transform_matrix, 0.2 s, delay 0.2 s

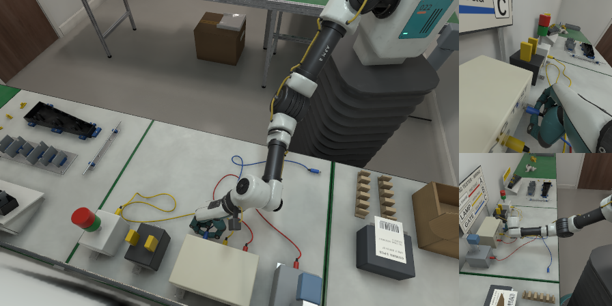R 496 -623 839, 41 -14 -90, -33 -94 0, 2, tips 19 34 106, 18 58 108, 7 45 65, -10 42 57, -22 41 52. Base. Camera 704 -566 1587, -55 3 -83, 6 100 0
matrix: 0.850 -0.331 0.410 0.496 -0.298 -0.943 -0.145 -0.623 0.435 0.001 -0.900 0.839; gripper: 0.002; thumb: 0.019 0.034 0.106; index: 0.018 0.058 0.108; middle: 0.007 0.045 0.065; ring: -0.010 0.042 0.057; little: -0.022 0.041 0.052
base: 0.000 0.000 0.000

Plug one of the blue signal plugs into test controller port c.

matrix: 0.849 -0.332 0.412 0.499 -0.299 -0.943 -0.145 -0.623 0.436 0.000 -0.900 0.839; gripper: 0.000; thumb: 0.019 0.037 0.104; index: 0.020 0.053 0.106; little: -0.021 0.041 0.052
